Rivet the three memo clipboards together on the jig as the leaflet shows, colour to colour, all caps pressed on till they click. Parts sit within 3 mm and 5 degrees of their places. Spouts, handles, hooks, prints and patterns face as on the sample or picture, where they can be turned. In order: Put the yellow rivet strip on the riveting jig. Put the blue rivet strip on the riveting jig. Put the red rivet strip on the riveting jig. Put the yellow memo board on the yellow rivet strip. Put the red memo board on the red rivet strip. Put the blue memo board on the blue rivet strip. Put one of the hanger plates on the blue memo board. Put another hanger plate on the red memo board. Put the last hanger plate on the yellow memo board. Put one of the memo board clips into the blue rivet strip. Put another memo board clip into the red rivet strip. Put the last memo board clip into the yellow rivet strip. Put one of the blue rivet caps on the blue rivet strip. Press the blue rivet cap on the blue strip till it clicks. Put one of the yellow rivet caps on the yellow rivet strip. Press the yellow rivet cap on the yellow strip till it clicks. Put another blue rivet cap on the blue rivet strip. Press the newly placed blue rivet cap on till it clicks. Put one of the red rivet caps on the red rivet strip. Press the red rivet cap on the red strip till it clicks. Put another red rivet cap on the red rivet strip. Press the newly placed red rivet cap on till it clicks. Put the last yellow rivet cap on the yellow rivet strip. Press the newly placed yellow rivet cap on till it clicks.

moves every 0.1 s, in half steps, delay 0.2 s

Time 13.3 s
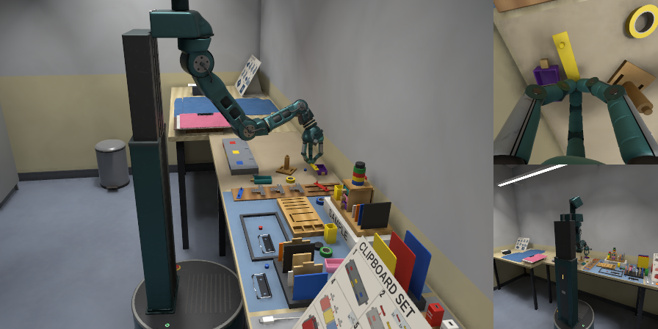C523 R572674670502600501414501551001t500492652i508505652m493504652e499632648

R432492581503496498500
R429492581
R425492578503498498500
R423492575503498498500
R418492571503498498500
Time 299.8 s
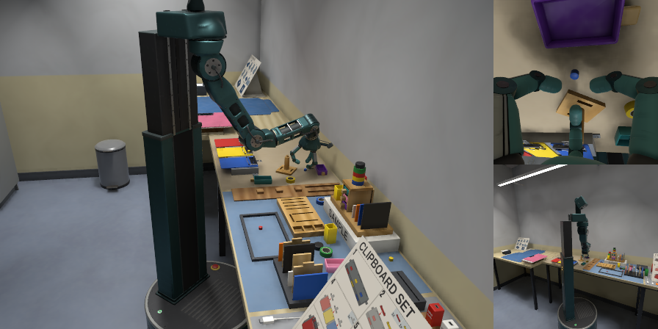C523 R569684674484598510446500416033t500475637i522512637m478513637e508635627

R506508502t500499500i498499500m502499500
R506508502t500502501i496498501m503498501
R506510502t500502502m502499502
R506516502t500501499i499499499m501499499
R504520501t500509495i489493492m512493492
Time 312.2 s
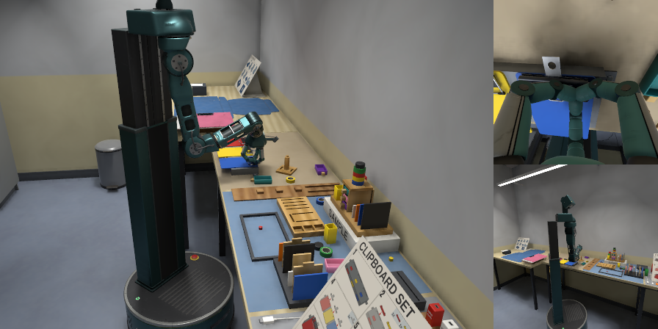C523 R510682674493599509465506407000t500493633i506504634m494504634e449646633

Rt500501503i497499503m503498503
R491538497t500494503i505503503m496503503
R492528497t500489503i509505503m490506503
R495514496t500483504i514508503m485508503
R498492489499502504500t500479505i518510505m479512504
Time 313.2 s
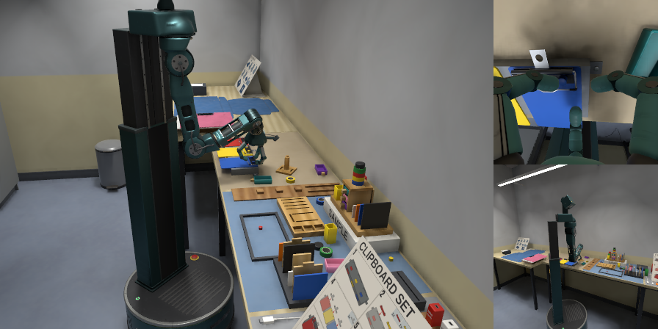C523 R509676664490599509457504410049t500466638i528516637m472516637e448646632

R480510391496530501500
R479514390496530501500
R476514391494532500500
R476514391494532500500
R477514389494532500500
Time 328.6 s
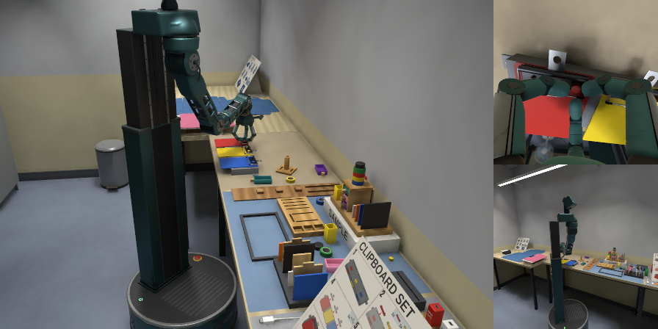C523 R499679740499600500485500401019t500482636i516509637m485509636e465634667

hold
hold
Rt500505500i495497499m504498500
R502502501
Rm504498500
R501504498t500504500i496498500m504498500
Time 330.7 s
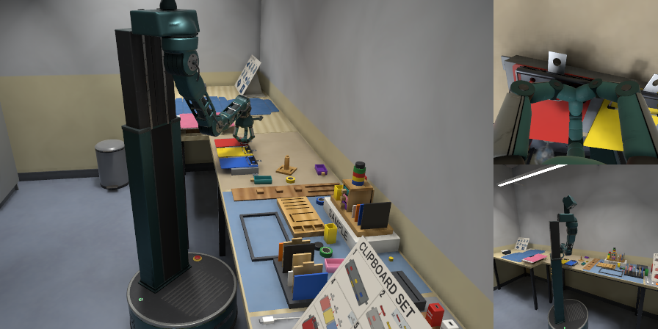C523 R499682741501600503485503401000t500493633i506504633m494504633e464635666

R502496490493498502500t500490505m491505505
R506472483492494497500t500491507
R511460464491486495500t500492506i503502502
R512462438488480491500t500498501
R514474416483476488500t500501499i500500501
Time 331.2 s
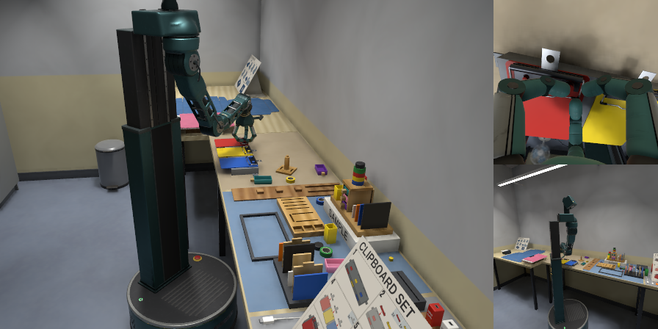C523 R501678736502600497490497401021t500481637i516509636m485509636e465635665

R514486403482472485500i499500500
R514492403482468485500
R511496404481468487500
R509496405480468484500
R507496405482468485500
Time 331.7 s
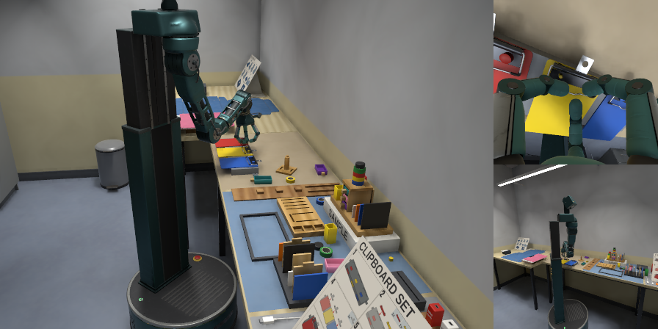C523 R505674710518597484517481403020t500481636i516509637m484509636e461640654

R509496405482468485500
R508500407482468485500
R508502407482468485500
R509504405482470485500
R512504402480470484500
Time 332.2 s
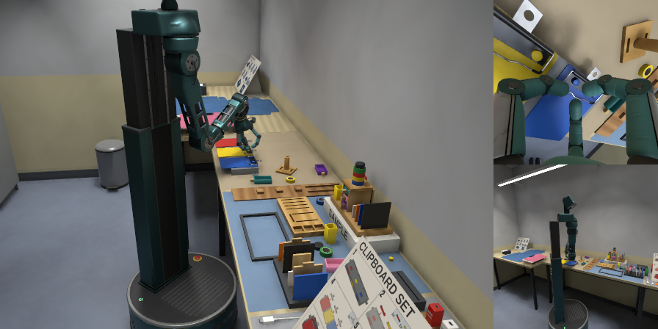C523 R507673687535591479538465414020t500481636i516509637m484509636e454645641

R513504400478470484500
R514506397478470486500
R515506395478470486500
R513506392477472487500
R514506390474472489500
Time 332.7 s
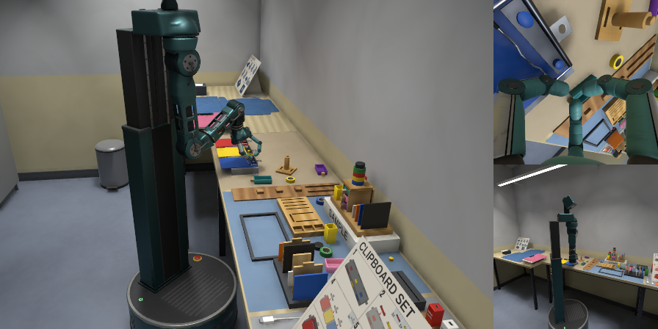C523 R511674661553581476553446434020t500481636i516509637m484509636e442647628

R516506391471472492500
R516504391470472494500
R513504392472474496500
R513504394472474501500
R512506396473472505500
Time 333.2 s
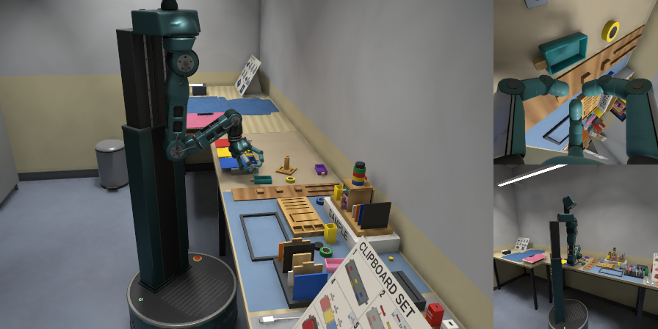C523 R515675632565571473561430464020t500481636i516509637m484509637e429645624

R511508398472472507500
R511510400474474512500
R512510402476474515500
R512512402478474520500
R510514402479474522500
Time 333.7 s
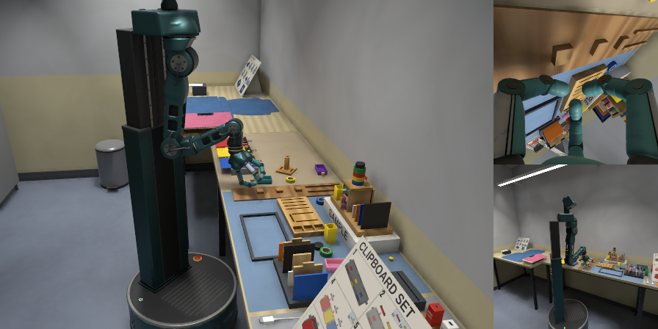C523 R517677606566571474572431496020t500481636i516509637m484509637e430646630

R511514400482476525500
R510514402484478526500
R508512403487478529500
R507512405488480532500
R506510407492482533500
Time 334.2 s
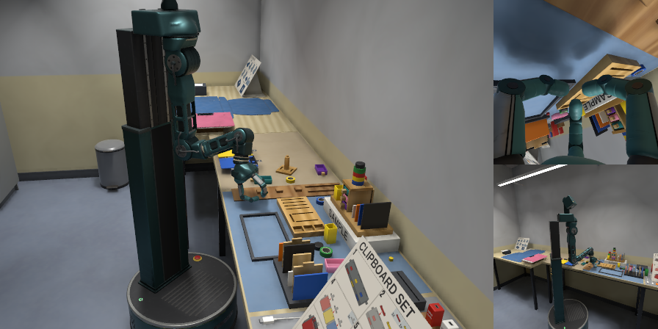C523 R518681581554581478584450522020t500481636i516509637m484509637e446646626

R506510413494482534500
R505506417496482535500
R503504420495484537500
R503498427497486537500
R503494433498486535500
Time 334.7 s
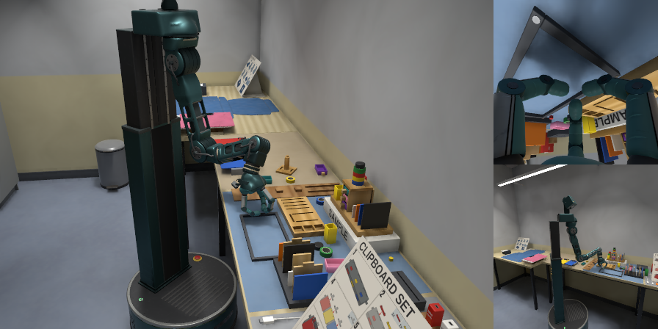C523 R519683558531593481590478539020t500481636i516509637m484509637e464642613

R503490437500486536500
R503486444500486536500
R503482450500486534500
R502484458501488528500
R500486470501492522500
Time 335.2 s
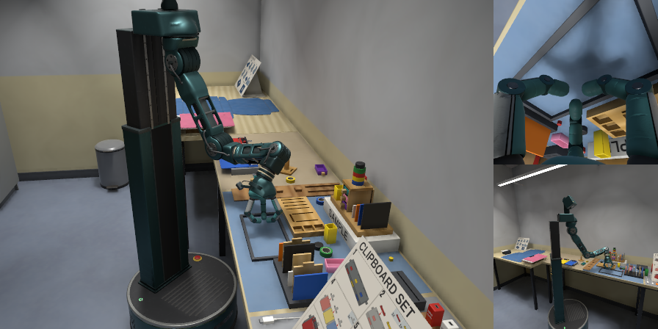C523 R518681543502599483586507550020t500481636i516509637m484509637e480633600

R498490482499496515500
hold
R501498498
hold
hold
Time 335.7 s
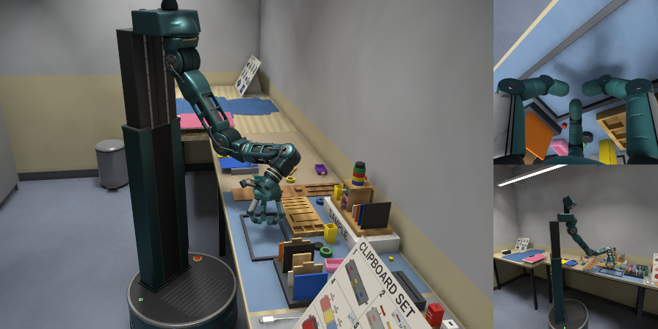C523 R518679538491598483583517554020t500481636i516509637m484509637e485628597

B504500500
B515500500
B531500500
B546500500
B555500500
B558500500
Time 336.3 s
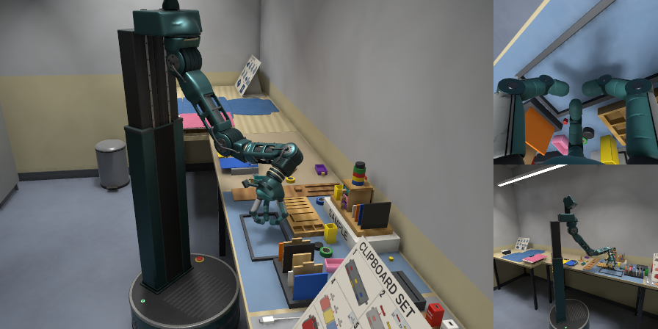C523 R524678534492598483583516553020t500481636i516509637m484509637e494629590

B555500500
B546500500
B532500500
B515500500
hold
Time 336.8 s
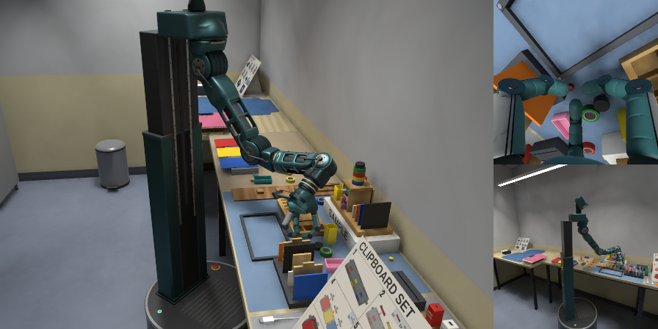C523 R547679517491598483583517554020t500481636i516509637m484509637e515628575

hold
hold
hold
hold
hold
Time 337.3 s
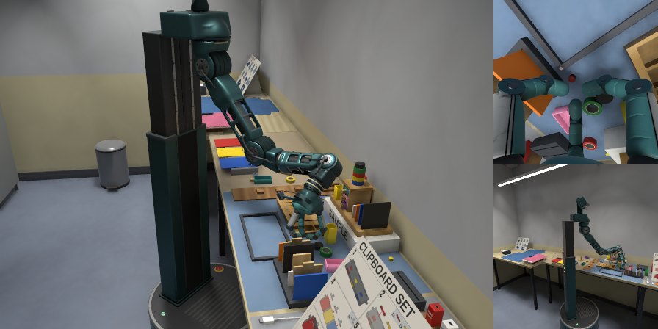C523 R548678517492598483583516553020t500481636i516509637m484509637e515628575

hold
hold
R498514493
R500534483
R497550478
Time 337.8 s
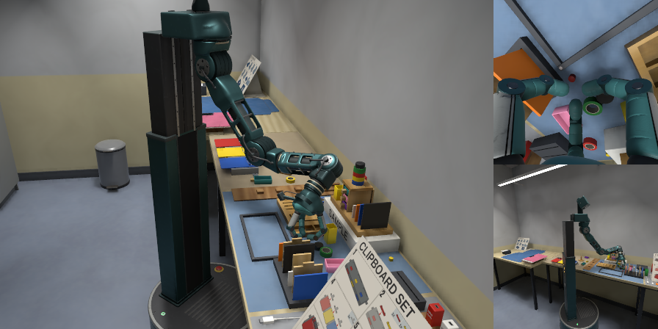C523 R548679516492598483583516554020t500481636i516509637m484509637e515628575

R497554480
R498540489
R499524496
R500510500
hold
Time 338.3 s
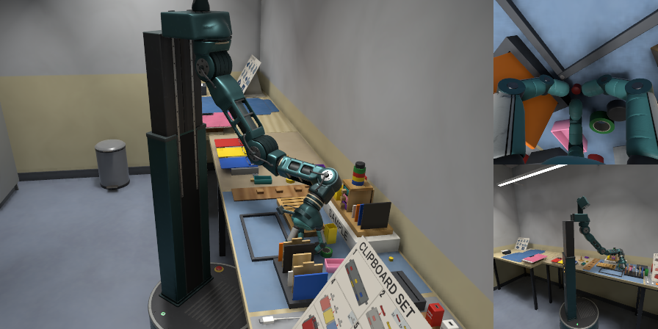C523 R548690512491598483583517553020t500481636i516509637m484509637e517626572

hold
Rt500505500i495497500m504497500
hold
Rt500505500m505497500
Rt500504500i496498500m504498500
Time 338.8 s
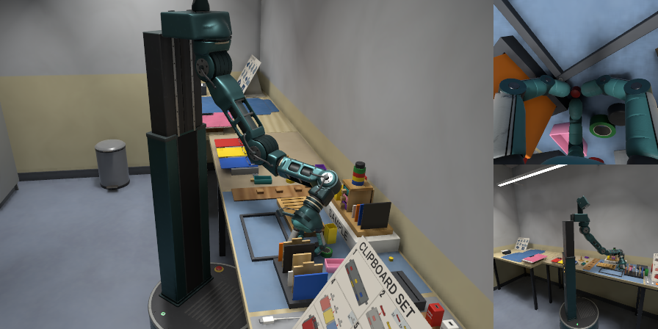C523 R548691512491598483583516554013t500485636i513507637m487508637e516626572

Rt500500499i498499498m502499498
Rt500503498i495497496m505497496
Rt500506496i492495494m508495494
Rt500507496i491495494m509495494
Rt500506496i492496495m507496495
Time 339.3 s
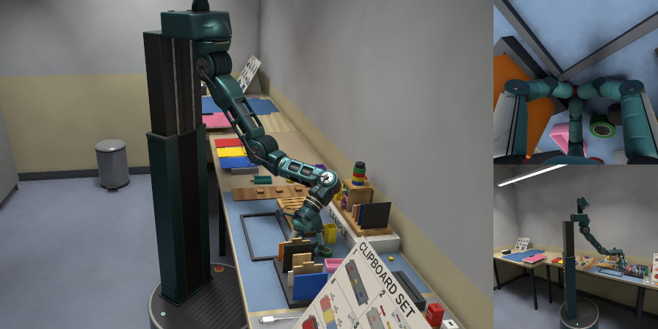C523 R548691512491598483583516554008t500487637i510506636m490506636e516626572

Rt500505496i494496496m506496496
hold
hold
R500494500
R501486503500498500500
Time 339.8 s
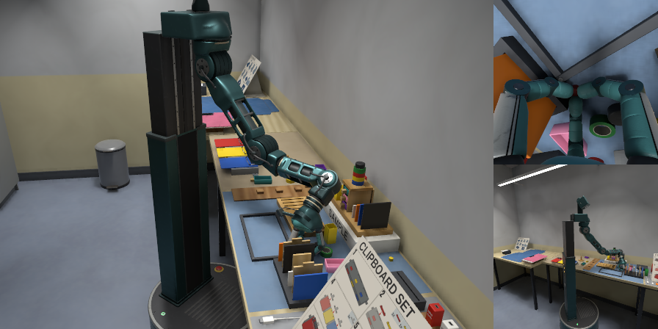C523 R548691512491598483583516554008t500487637i510506636m490506636e516626572

R504476512500494500500
R507466528500490500500
R511460553499482502500
R515460578499474502500
R518466596499466502500t500506496i493496495m507496495
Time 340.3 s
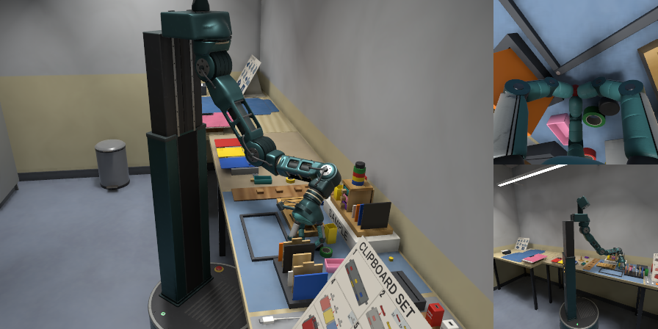C523 R550683520493598482577517561008t500487637i510506636m490506636e514630577

R521470606499462502500t500506495i492495494m507495494
R526478609499462502500t500507494i491494493m508494493
R528484612501462503500
R532492612502462501500i491494494m508494494
R533496610502462501500i491494494m508494494
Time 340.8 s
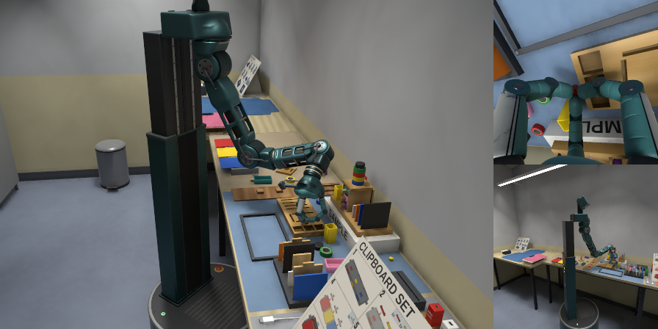C523 R556677545497598480555519581008t500487636i510506636m490506636e507639594

R535498610502462501500
R537498609502462501500
R542498607502462501500
R547494604504462499500
R552492602504462499500
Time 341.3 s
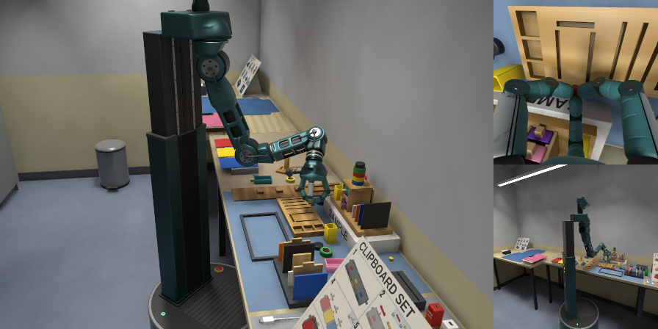C523 R565676573503598480524519595008t500487636i510506637m490506636e504641605

R558492599503462499500t500506495i492495493m507495494
R563492597503462499500t500505496i494496495m505496496
R564492593503464497500i494495494m506495495
R560494588503466497500i494496495m505496496
R551496578503470499500t500506496i493495494m506495495
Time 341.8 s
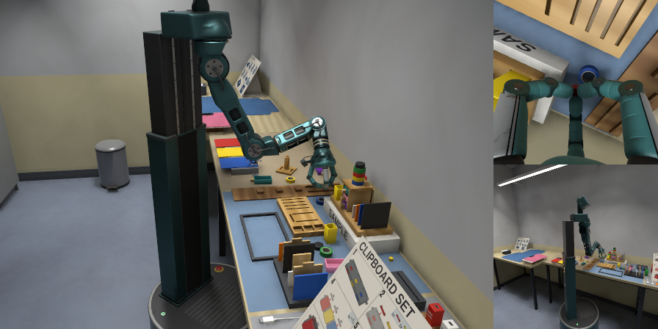C523 R581674599510598484491517598008t500487636i510506637m490506636e511637614

R537496556503478499500i494495495m505495495
R525498537503486499500t500505496i494496495m505495496
R511500517i494495495m505495496
R502500505i494495495m505495496
Ri494495495m505495496
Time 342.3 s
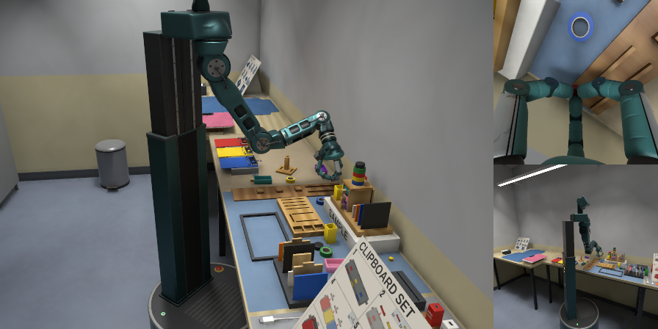C523 R589673613513598488474515595008t500487636i510506637m490506636e515634619

Ri494495495m505495496
Ri494495495m505495496
Ri494495495m505495496 B494500495
Ri494495495m505495496 B483500488
Ri494495495m505495496 B469501478
Ri494495495m505495496 B458501469
R493494502i494495495m505495496 B448502462
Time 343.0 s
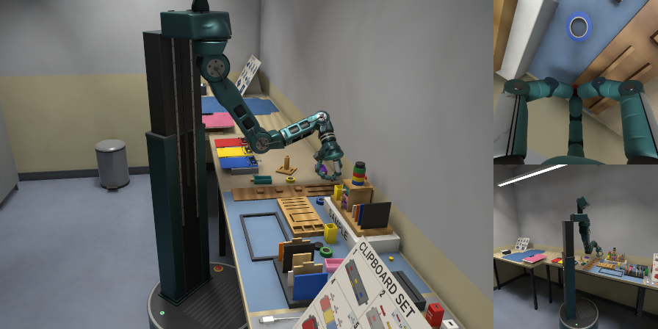C523 R587674612513598488476515596008t500487636i510506637m490506636e510634621

Ri494495495m505495496 B441502458
Ri494495495m505495496 B436503454
Ri494495495m505495496 B433503452
Ri495495495m505495496 B433503452
Ri495495495m504495496 B435503455
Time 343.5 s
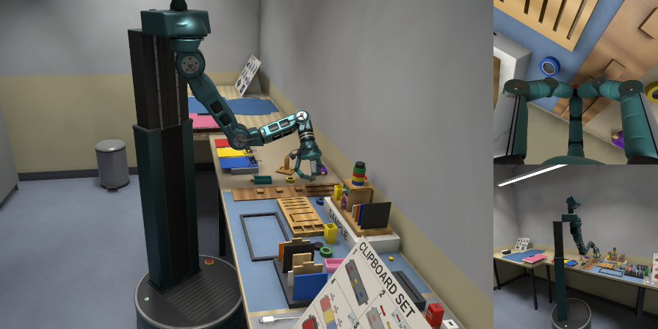C523 R558673612511598486492515599008t500487636i510506637m490506636e487634632

Ri495495495m504495496 B440502458
Ri495495495m504495496 B448502463
Ri495495495m504495496 B458501470
Ri495495495m504495496 B469501477
Ri495495495m504495496 B481501487
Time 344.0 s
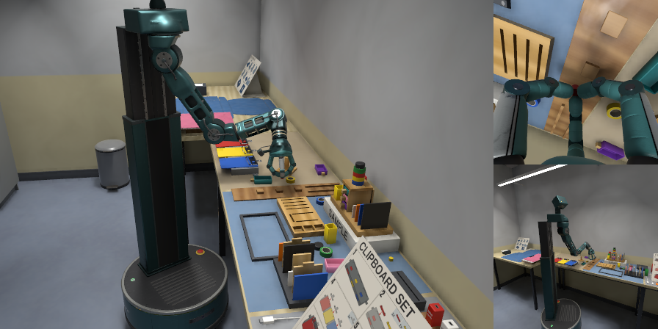C523 R533673617509598484507515599008t500487636i510506636m490506636e466634646

R504502498i495495495m504495496 B491500495
Ri495495495m504495496 B491500506
Ri495495495m504495496 B481500515
Ri495495495m504495496 B468500524
R494494510i495495496m504495496 B456499533
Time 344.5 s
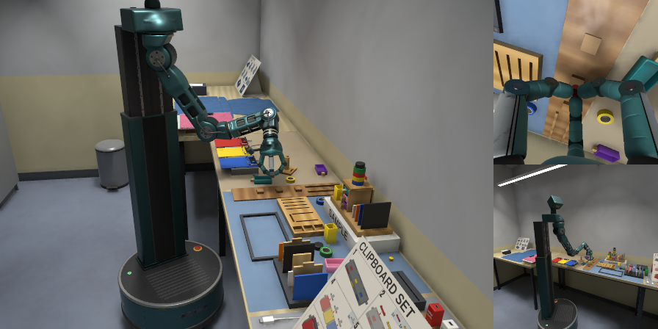C523 R530673620508598485508515599008t500487636i510506636m490506636e461634653

R494494512i495495496m504495496 B446498541
Ri495495496m504495496 B439498546
R500500502500498500500i495495496m504495496 B435497547
Ri495495496m504495496 B433497549
Ri495495496m504495496 B433497549
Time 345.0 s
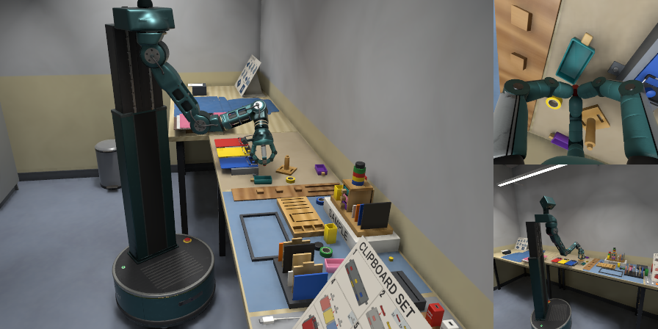C523 R519673658510598485495515599008t500487636i510506636m490506636e446634683

Ri495495496m504495496 B437497545
Ri495495496m504495496 B443498542
Ri495495496m504495496 B451498535
R502502494i495495496m504495496 B461499528
Ri495495496m504495496 B473499519
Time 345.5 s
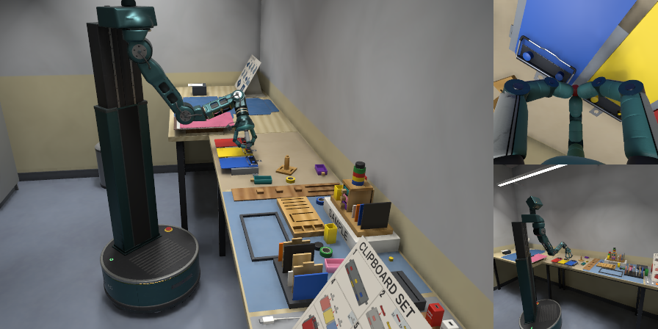C523 R499673702513598487478515596008t500487636i510506636m490506636e424634713

R502502494i495495496m504495496 B486500509
R505502493i495495496m504495496
Ri495495496m504495496
Ri495495496m504495496
Rt500506496i495495496m504495496
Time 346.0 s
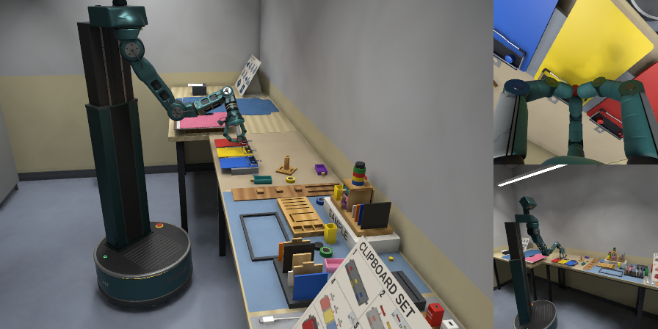C523 R492673714513598488473515595008t500487636i510506636m490506636e418634720

R497498503i495495496m504494496
Ri495495496m504494496
Ri495495496m504494496
Ri495495496m504494496
Ri495495496m504494496
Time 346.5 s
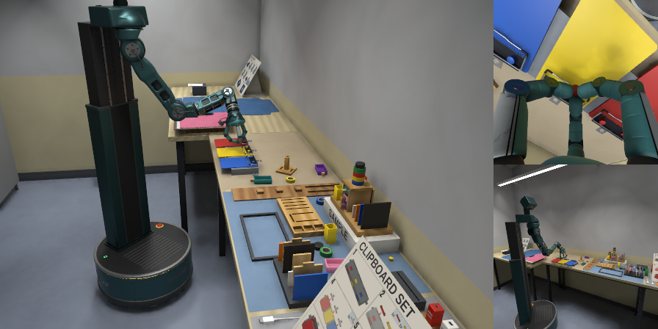C523 R492673714513598488474515595008t500487636i510506636m490506636e418634720

Ri495495496m504494496
R499500504i495495496m504494496
R500500511500496500500i495495496m504494496
R505500523500492500500i495495496m504494496
R508500543500486500500i495495496m504494496
